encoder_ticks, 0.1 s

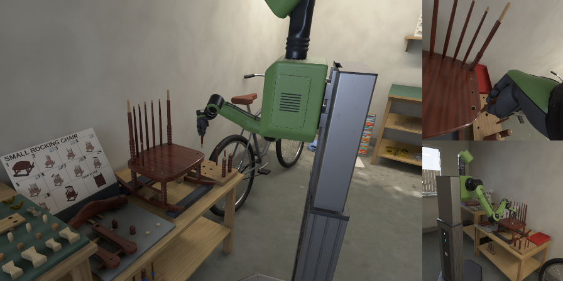R joints 5 32 117 -95 53, 472 -374 293, 5 -6 -100, 67 -74 7, 3, tips 15 35 124, 24 52 126, 6 55 125, -10 43 57. Torso joints 764. Base. Camera 17 917 838, 27 -88 -39, -95 -31 3
2104,2412,3379,967,2652,3,15,35,124,24,52,126,6,55,125,-10,43,57,764,0,0,2048

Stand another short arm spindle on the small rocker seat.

2150,2348,3373,986,2529,0,16,42,123,23,48,124,6,52,124,-10,43,57,764,0,0,2048
